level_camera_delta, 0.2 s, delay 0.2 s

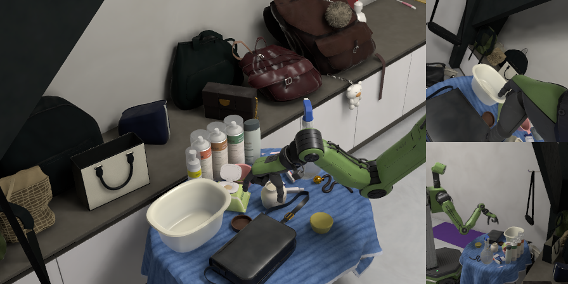R 79 1148 1290, -8 100 3, -92 -9 39, 59, tips 15 -4 124, 15 97 125, 6 43 74, -10 40 66. Camera 1363, -3 60 80, 100 5 0

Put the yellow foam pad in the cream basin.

R573561538506506500501t500500501i500501501m500500500r500500500
